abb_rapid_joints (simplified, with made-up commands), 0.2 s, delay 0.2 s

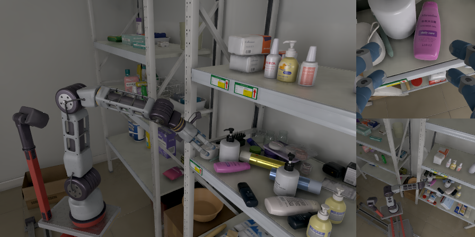R joints 91 -1 100 37 47 38, 418 -559 136, 42 -59 -69, -83 -56 -3, 74, tips 19 -45 146, 18 45 147, -18 45 147, -18 -45 147. Torso joints 222. Base. Camera -488 -692 627, 89 25 -38, 26 -96 0
MoveAbsJ [91.1,-1.0,100.1,36.5,46.7,38.3], v10, fine, tool0;
g_MoveTo 74.3;
Set_thumb [18.6,-45.1,146.1];
Set_index [18.4,45.2,146.5];
Set_middle [-18.4,45.2,146.6];
Set_ring [-18.4,-44.9,146.6];
Set_torso [221.9];
Set_base [0.0,0.0,0.0];

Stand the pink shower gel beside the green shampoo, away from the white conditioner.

MoveAbsJ [84.0,9.4,91.5,15.6,47.3,60.4], v500, fine, tool0;
g_MoveTo 74.8;
Set_thumb [18.5,-45.3,146.1];
Set_index [18.4,44.9,146.3];
Set_middle [-18.4,44.8,146.2];
Set_ring [-18.4,-45.2,146.6];
